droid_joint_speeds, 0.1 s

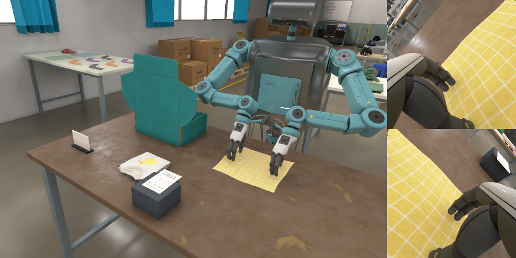R joints 56 21 -77 106 16 -88 77, 472 -44 825, 0 0 -100, 100 -1 0, 65, tips 15 7 124, 21 87 125, 4 86 126. L joints 51 37 -70 114 16 -82 69, 476 138 826, 1 4 -100, -100 2 -1, 65, tips 15 -7 125, 21 -87 125, 4 -87 126. Torso joints 300. Base. Camera 1413 339 1395, -76 -50 -42, -56 83 3

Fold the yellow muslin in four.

[0.02, 0.00, 0.02, -0.05, 0.03, 0.04, -0.03, 0.32, 0.000, 0.000, 0.000, 0.000, 0.000, 0.000, 0.000, 0.000, 0.000, 0.02, -0.02, 0.01, -0.05, 0.02, 0.02, -0.03, 0.32, 0.000, 0.000, 0.000, 0.000, 0.000, 0.000, 0.000, 0.000, 0.000, 0.000, 0.000, 0.000, 0.00]
